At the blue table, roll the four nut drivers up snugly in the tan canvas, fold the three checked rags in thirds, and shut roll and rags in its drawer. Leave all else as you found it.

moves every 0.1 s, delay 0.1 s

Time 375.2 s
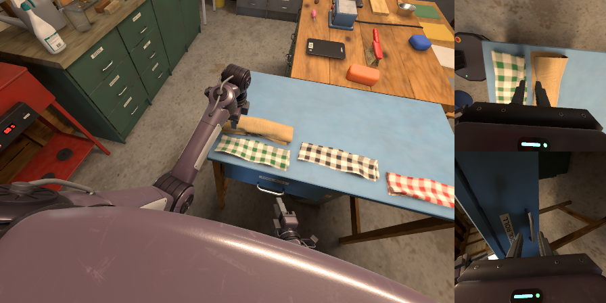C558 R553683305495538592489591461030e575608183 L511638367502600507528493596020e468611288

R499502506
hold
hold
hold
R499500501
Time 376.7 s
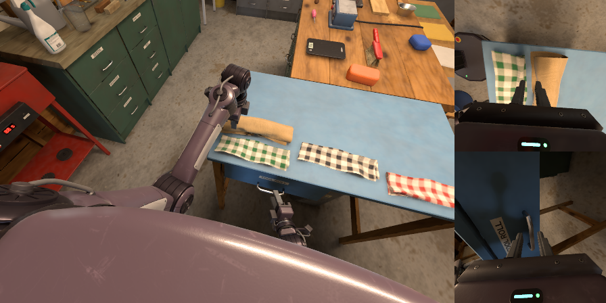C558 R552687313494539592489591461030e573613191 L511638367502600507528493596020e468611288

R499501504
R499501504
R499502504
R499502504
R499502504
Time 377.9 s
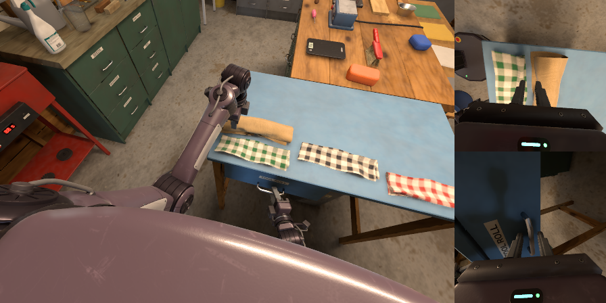C559 R552688318494539592489591461030e571615195 L511638367502600507528493596020e468611288

hold
hold
hold
R500497500501500500500
hold
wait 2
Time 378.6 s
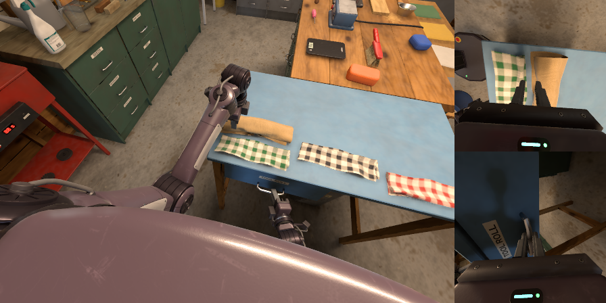C559 R552689317494539592489591460010e571615195 L511638366502600506528493596020e468611287

hold
R499498498
R499498496
R498498494
R497498491
R496498488
R495498484
R494498481
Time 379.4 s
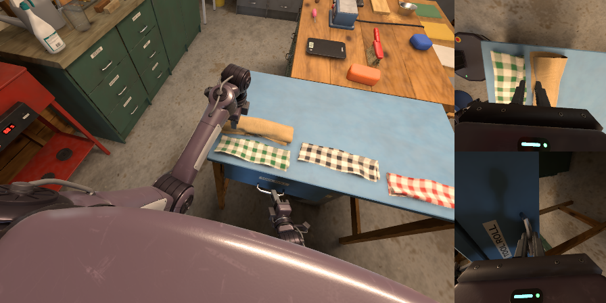C559 R551689316494539592489591461010e571614193 L511638366502600506528493596020e468611286

R493498479
R493498478
R493498476
R492498473
R491498471
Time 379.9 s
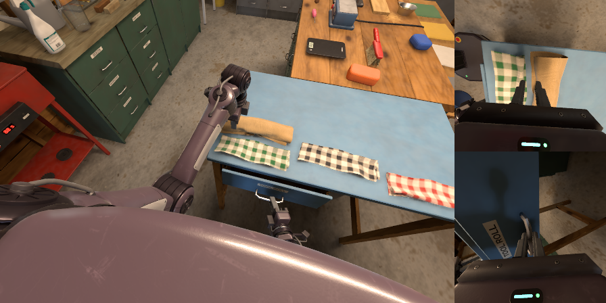C559 R549689307494539592489591461010e571612188 L511638366502600506528493596020e468611286

R491498470
R491498470
R491498470
R491499470
R491499469
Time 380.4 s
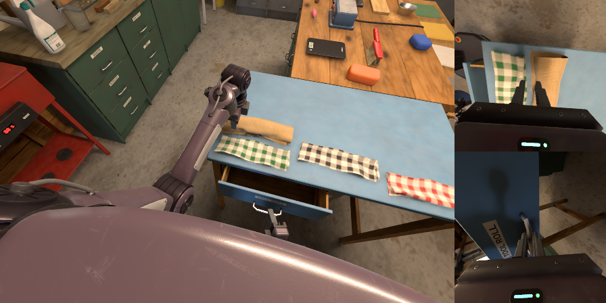C559 R545689295494539592489591461010e570608181 L511638366502600506528493596020e468611287

R491499468
R491499469
R491499470
R491499470
R492499471
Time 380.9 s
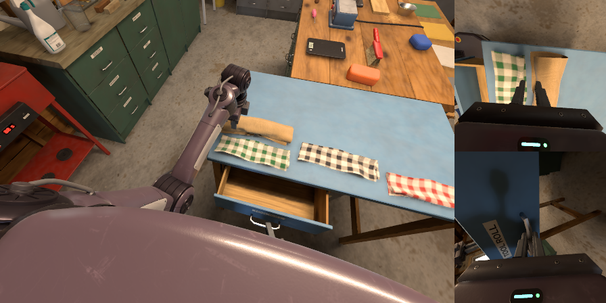C559 R542689282494538592489592461010e569603175 L511638366502600506528493596020e468611287

R492499473
R493499475
R493499477
R495499482
R496499487
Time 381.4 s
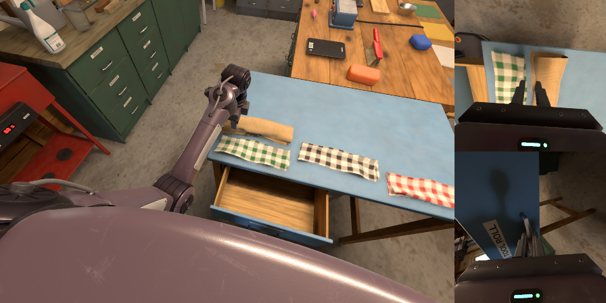C559 R539689272494538592489592461010e569600171 L511638366502600506528493596020e468611287

hold
hold
hold
R497499490
R496499488
R496499486
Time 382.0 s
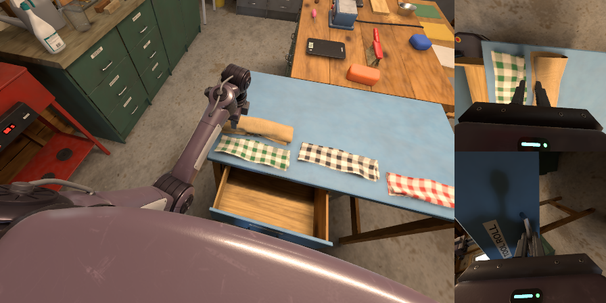C559 R538689271494538592489592461010e568599170 L511638366502600506528493596020e468611287

R496499486
R496499487
R496499487
R496499486
R496499486
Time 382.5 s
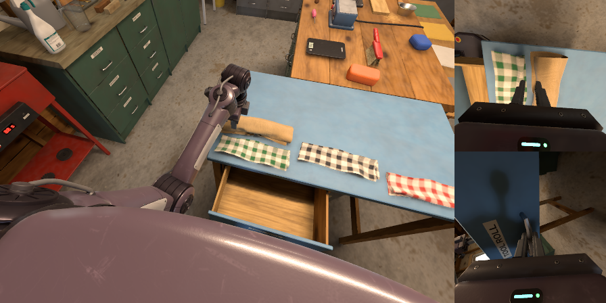C559 R537689268494538592489592461010e568598169 L511638366502600506528493596020e468611287

R496499486
R496499486
R496499486
R496499486
R496499486
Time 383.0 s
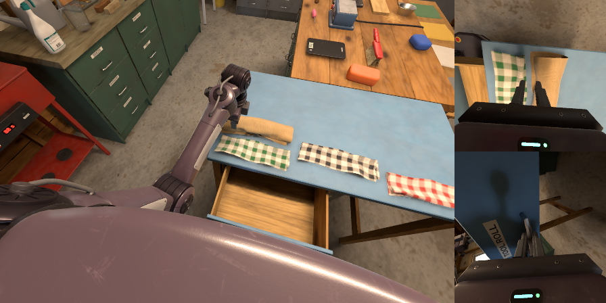C559 R537689265494538592489592462010e568597168 L511638366502600506528493596020e468611287

R496499486
R496499486
R496499486
R496499486
R496499486
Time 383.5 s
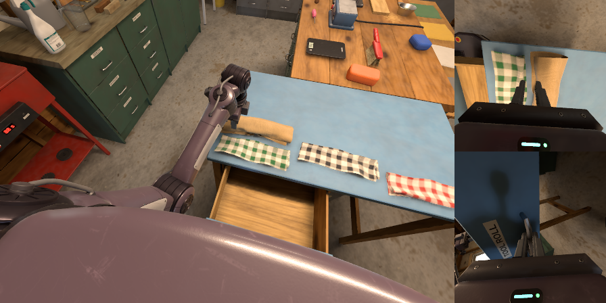C559 R536689262494538592489592462010e567596167 L511638366502600506528493596020e468611287

R496499486
R496499486
R496499486
R496499486
R496499486
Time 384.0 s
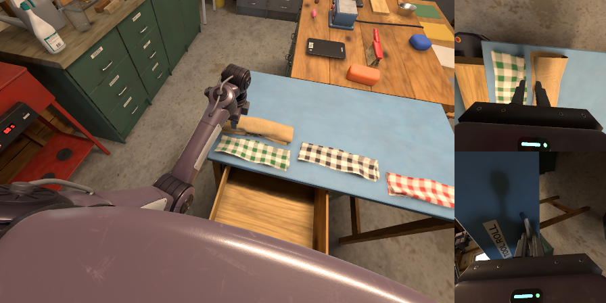C559 R535689259494538592489592462010e567595166 L511638366502600506528493596020e468611287

R496499486
R496499486
R496499486
R496499485
R496499485
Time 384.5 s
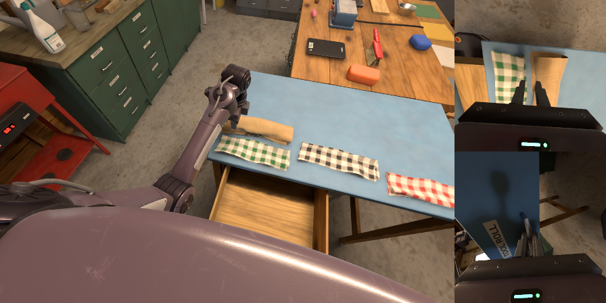C559 R534689256494538592489592462010e566594166 L511638366502600506528493596020e468611287

R496499486
R496499486
R496499486
R496499486
R496499485
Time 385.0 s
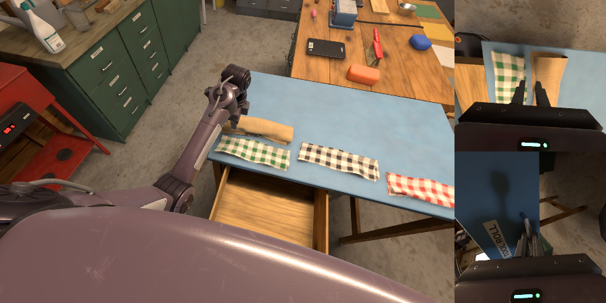C559 R533689253494538592489592462010e566593165 L511638366502600506528493596020e468611287

R496499485
R496499486
R496499486
R496499486
R496499486
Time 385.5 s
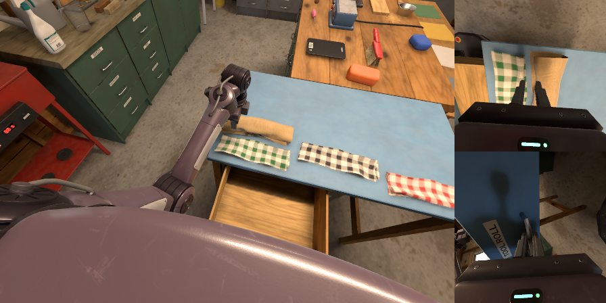C559 R532689250494538592489592462010e565593164 L511638366502600506528493596020e468611287

R496499486
R496499485
R496499485
R496499485
R496499486
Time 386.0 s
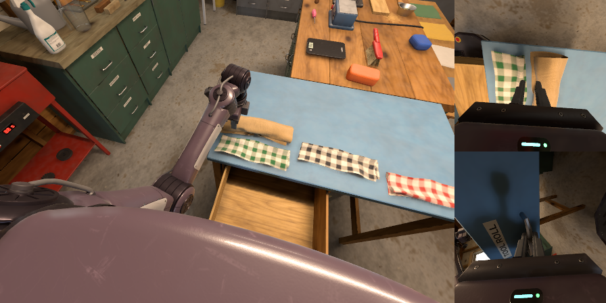C559 R531689247494538592489592462010e564592163 L511638366502600506528493596020e468611287

R496499486
R496499486
R496499486
R496499486
R496499485
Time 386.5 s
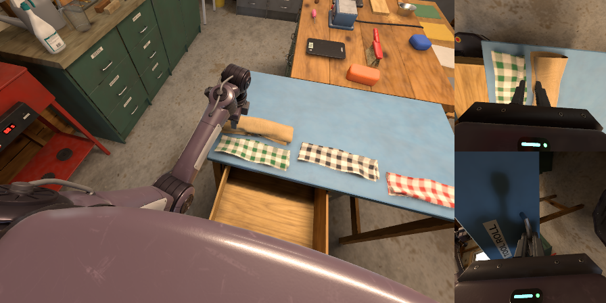C559 R531689244494538592489592462010e564591163 L511638366502600506528493596020e468611287

R496499485
R496499485
R496499486
R495499483
R495499481
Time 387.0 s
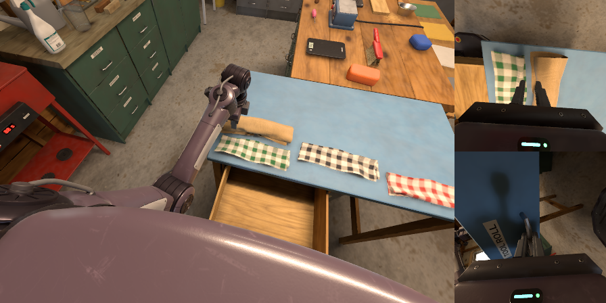C559 R530689242495538592489592462010e563590162 L511638366502600506528493596020e468611287

R494499479
R500499498
R500499498499499501500
hold
R500499497500500500500
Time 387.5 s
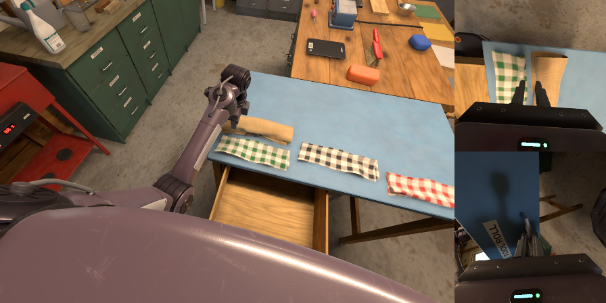C559 R530689242494538592489592461010e564591163 L511637366502600507528493596020e468611287

hold
hold
R500498496499500501522
R500498495
R500498495500500500500
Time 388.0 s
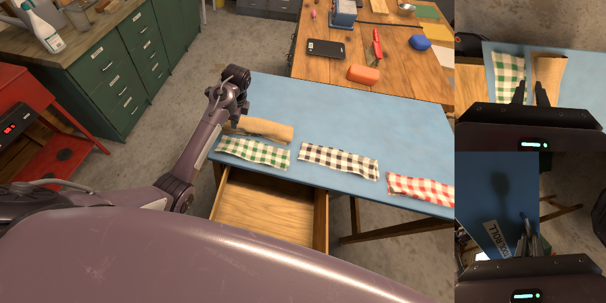C558 R530689242494538592489591461010e564590163 L511638367502600506528493596020e468611288

R500497493
R501495487
R501493483
R502488483
R504483485
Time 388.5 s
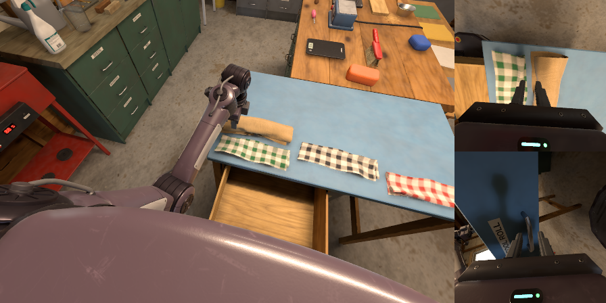C558 R531687238494539592489591461032e565588161 L511638367502600507528493596020e468611288

R509473491e520480491
R512464496e535479496
R513460497e542482502
R514459497e543482506
R514459498e543484511
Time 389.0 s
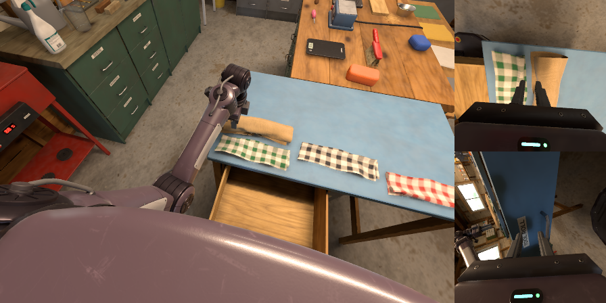C558 R536671234494539592489591461032e579577159 L511638367502600507528493596020e468611288

R513460501500501500503e543487516
R514464511499501500500e540493521
R514471524498502500507e537499525
R512483536496503500500e528509527
R510493545495504499504e519516526
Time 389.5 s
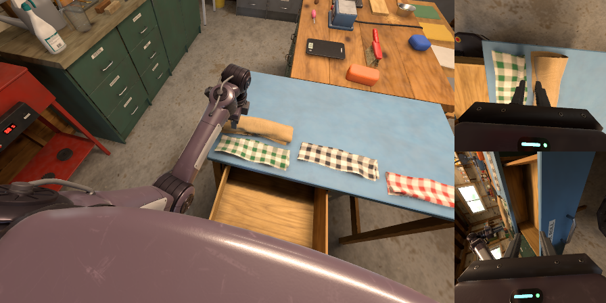C558 R544651239495541591488590458039e602571168 L511638367502600507528493596020e468611288

R508497548495504499500e511515519
R508498548495503499505
R508497548495503499500
R507496548494504499506
R505495547492504500500
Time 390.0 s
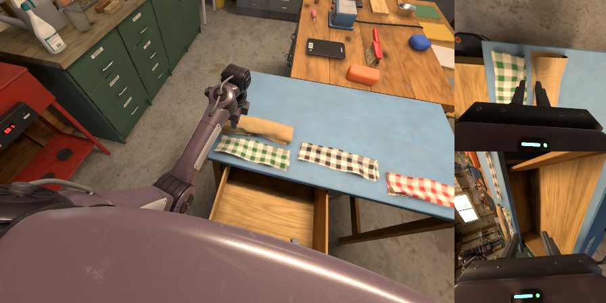C558 R550648265502550586486586450048e608579178 L511638367502600507528493596020e468611288

R503494547491503500512
R500492547488503500500
R498491542485503500500
R497493524490502500500e489527521
R498497506e506508518
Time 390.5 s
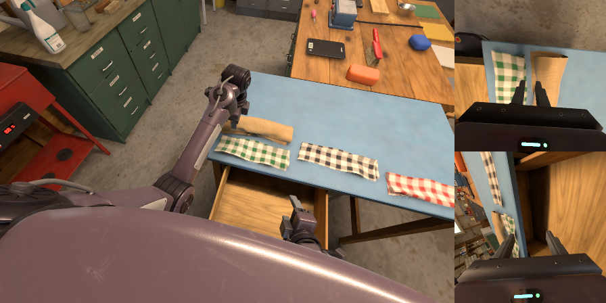C558 R552645292508567574482574435066e599596185 L511638367502600507528493596020e468611288

R500500498499500500511e512499514
R499497510495501500500e499513520
R498492530489503500511e476536537
R496490535487503500500e467541547
R495492527490501501500e477528548
